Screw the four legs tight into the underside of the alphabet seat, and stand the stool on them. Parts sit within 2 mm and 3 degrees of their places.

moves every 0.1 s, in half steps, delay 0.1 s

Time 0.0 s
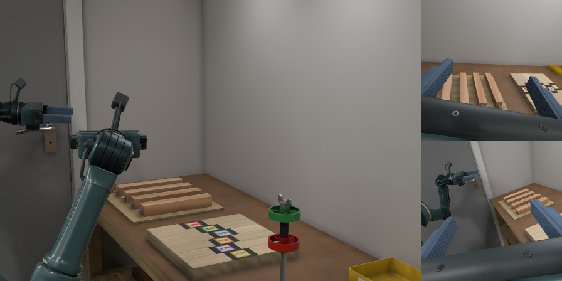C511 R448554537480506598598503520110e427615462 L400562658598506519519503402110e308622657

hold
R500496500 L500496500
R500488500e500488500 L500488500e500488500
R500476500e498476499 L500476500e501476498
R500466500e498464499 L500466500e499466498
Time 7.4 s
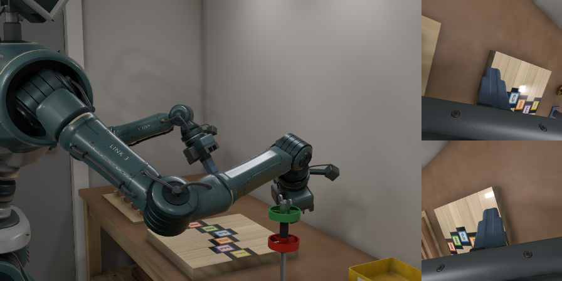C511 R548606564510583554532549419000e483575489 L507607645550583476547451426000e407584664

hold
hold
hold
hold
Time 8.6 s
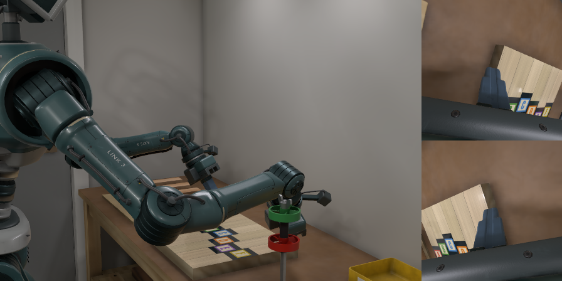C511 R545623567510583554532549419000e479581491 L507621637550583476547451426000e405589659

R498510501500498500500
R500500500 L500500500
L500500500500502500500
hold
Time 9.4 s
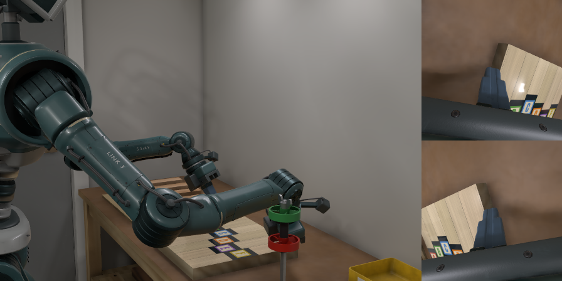C511 R544627568510583555532550419000e479582492 L507626636550583475546451426000e405590658

R496528505 L502528494
R492516514 L506516487
R489508522 L513508477
R486502527 L516502473
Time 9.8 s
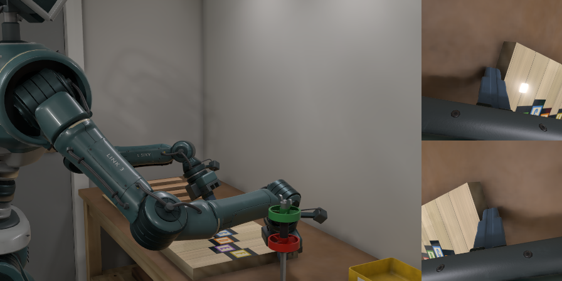C511 R543632570510583555532550419000e477584494 L509631634550583475546451426000e406591655

R482502532 L515502469
R482502534 L518502466
R482500534 L518500466
R483488537 L518488466
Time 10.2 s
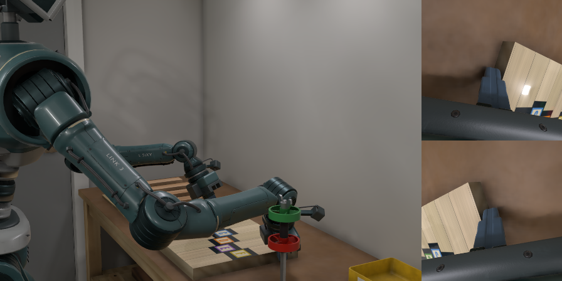C511 R543632569512584552531546417000e477584494 L509631633548585478548454425000e407591655

R485472537 L520470468
R488448542 L525446472
R489428547 L526428476
R491420552 L528418481
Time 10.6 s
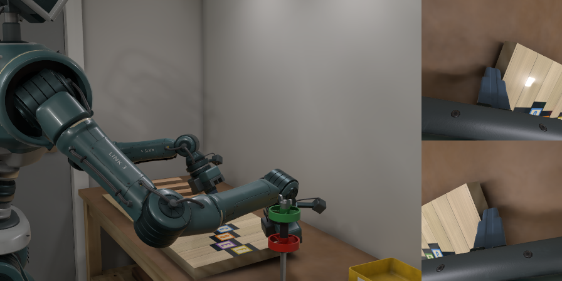C511 R544626570512585551531545416000e479583494 L510625634547586479549455425000e409589655

R496416557e520488533 L531414486
R497414562 L532412490
R498416566 L533414495e531474501
R501420569 L534416499
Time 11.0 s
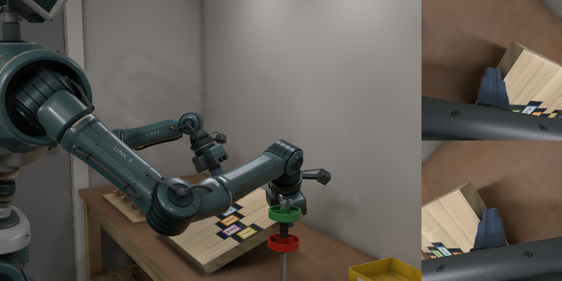C511 R547611574512585551531545416000e483578497 L513610639547586480549455425000e413583659

R502422571 L537418500
R506422573 L541420503490504491500
R510424574 L543422504
R516428575 L547426503
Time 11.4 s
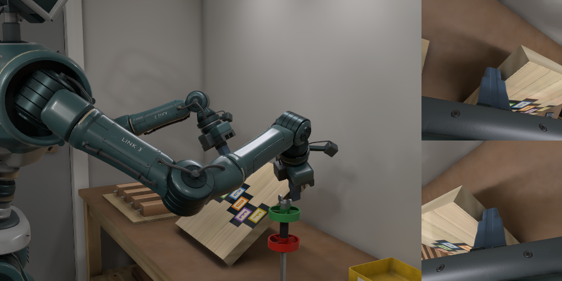C511 R552597582512585551531545416000e490572505 L518596646548586479549455425000e419576661

R517434571 L549430502
R508442560 L542440491
R493450546 L528450477
R465460527 L498460458
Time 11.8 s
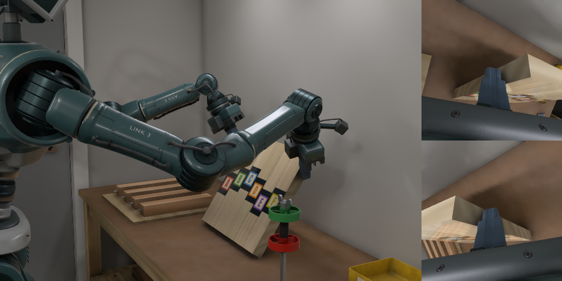C511 R558586588512585551531546416000e495563515 L524585652547586479549455425000e426565662

R440468512 L473466442
R424476503 L457474433
R421482500 L453480432e471540500
R421490500 L453488432e472540496
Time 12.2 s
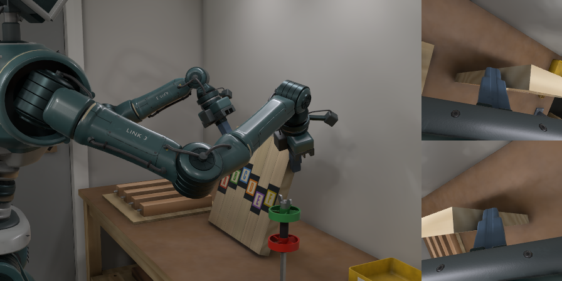C511 R550581584513585551531546417000e494565509 L515581648548585480549455425000e422568665

R421496500e478534467 L455494433e472538496
R421500498 L453498432
R421504498 L453500432
R421506498 L453504432
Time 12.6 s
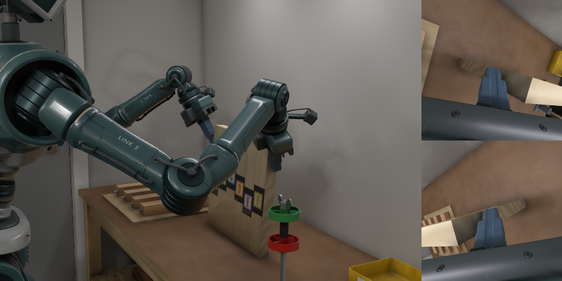C511 R537580578513584552531546417000e490570499 L503579642549585480548454425000e415574667

R422508496 L455504433
R422512496 L455508431
R422518496 L455514431
R424522497 L457518431
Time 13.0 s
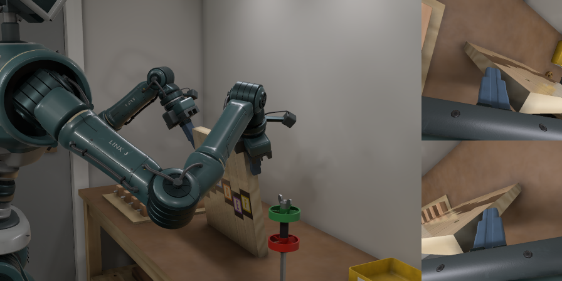C511 R527581572513584552531546417000e485572488 L492580637549585480549455425000e408579668

R426528497 L459522432e470538483
R427532500 L461528433e466538480
R429538500e461524468 L463534433e464536481
R433544501 L466540436e459536482
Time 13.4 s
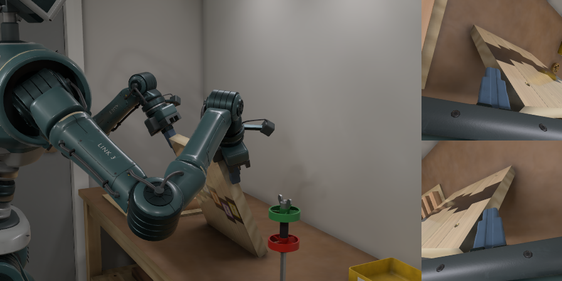C511 R513585565513585552531546417000e478574478 L478585630549585481549455425000e400584668

R434546506 L470542439e458534480
R433546508 L469540441e456532481
R435546508 L471542444490506493500e454530480
R444552513 L478546446
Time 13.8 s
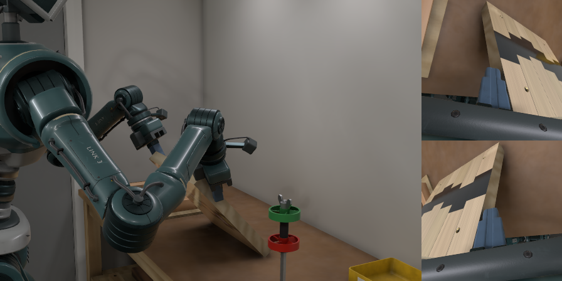C511 R504594560513585551531545416000e469575469 L469594625548586481549456425000e390589667

R455556518 L487552451
R462562522 L496558457
R468566526 L502560459
R471566527 L505560462
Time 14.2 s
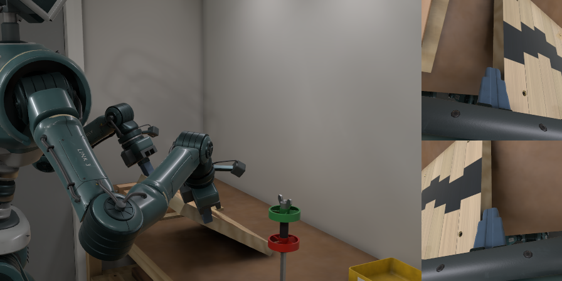C511 R499607558513586550532544416000e462576464 L464606623548586481549456425000e379593666

R471564527 L503558461
R471562527 L503558461490506493500
R473562530 L505556462
R475556530 L506552464
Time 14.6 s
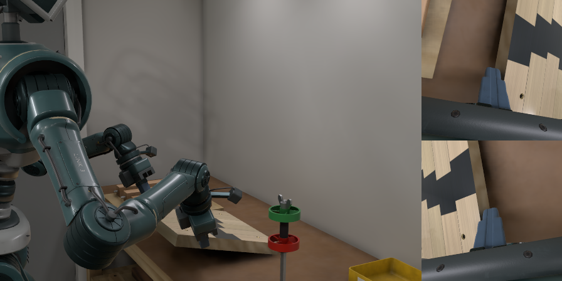C511 R498619557512586550532544416000e456579463 L463619622548586481549456424000e371595663

R475548530 L506544464
R477536529 L509532463
R477526529 L511522463
R479512529 L510508465
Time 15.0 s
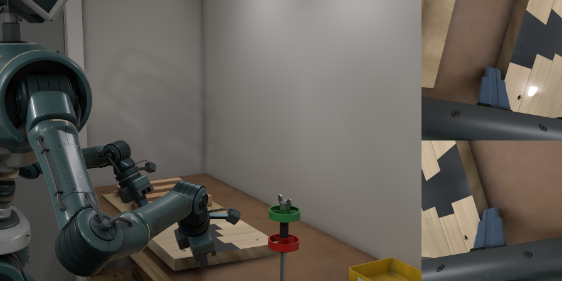C511 R497631557513586550532545416000e453582463 L462631622548586481548456424000e367597661

hold
hold
R483494522 L510490474
R489490516 L506486481
